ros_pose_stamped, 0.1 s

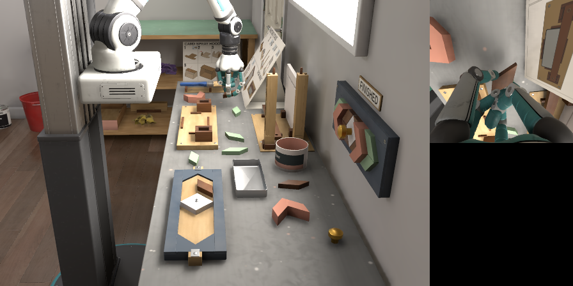R 408 365 64, 0 0 -100, 47 -88 0, 27, tips 0 -21 147, -21 7 88, 13 17 147, -13 18 148, 14 5 114. Base. Camera 325 -1373 622, 1 91 -41, 100 -2 0
pose: {position: {x: 0.4076, y: 0.3648, z: 0.0640}, orientation: {x: -0.970, y: -0.245, z: -0.001, w: 0.002}}
gripper: {position: 0.0275}
thumb: {thumb_x: 0.0000, thumb_y: -0.0215, thumb_z: 0.1469}
index: {index_x: -0.0214, index_y: 0.0070, index_z: 0.0878}
middle: {middle_x: 0.0127, middle_y: 0.0175, middle_z: 0.1469}
ring: {ring_x: -0.0127, ring_y: 0.0182, ring_z: 0.1476}
little: {little_x: 0.0138, little_y: 0.0045, little_z: 0.1136}
base: {forward: 0.0000, left: 0.0000, turn_left: 0.000}

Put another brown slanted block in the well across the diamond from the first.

pose: {position: {x: 0.4044, y: 0.3025, z: 0.0651}, orientation: {x: -0.967, y: -0.253, z: 0.000, w: 0.002}}
gripper: {position: 0.0128}
thumb: {thumb_x: 0.0000, thumb_y: -0.0154, thumb_z: 0.1442}
index: {index_x: -0.0200, index_y: 0.0069, index_z: 0.0927}
middle: {middle_x: 0.0121, middle_y: 0.0128, middle_z: 0.1450}
ring: {ring_x: -0.0119, ring_y: 0.0136, ring_z: 0.1459}
little: {little_x: 0.0162, little_y: 0.0058, little_z: 0.1090}
